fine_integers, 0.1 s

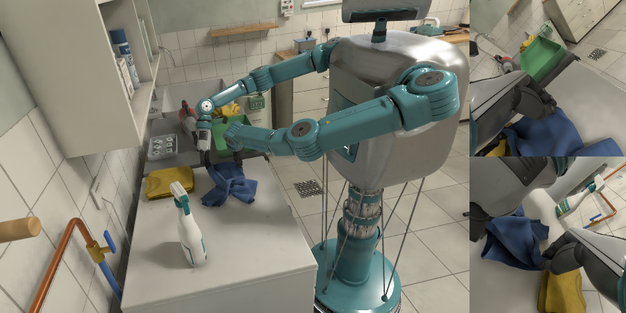R 603 -178 930, 12 -3 -99, 22 98 0, 0, tips 15 40 124, 21 51 126, 6 49 124. L 468 -169 905, 0 0 -100, 0 100 0, 0, tips 14 -37 124, 21 -48 125, 4 -50 125. Base. Camera 578 795 1555, -8 -84 -53, -98 16 -10
60287,-17821,92990,3324,29980,-219,0,1463,3993,12438,2132,5140,12596,603,4890,12415,46841,-16872,90496,67,31413,24,0,1360,-3711,12444,2102,-4816,12496,419,-4954,12487,0,0,0

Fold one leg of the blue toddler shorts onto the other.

60084,-16723,95489,3990,29989,-236,0,1909,7227,10807,1866,2750,11398,518,4039,11938,46761,-15071,93896,341,31411,24,0,1944,-7007,10873,1852,-2692,11390,485,-4031,11956,-3,-3,0
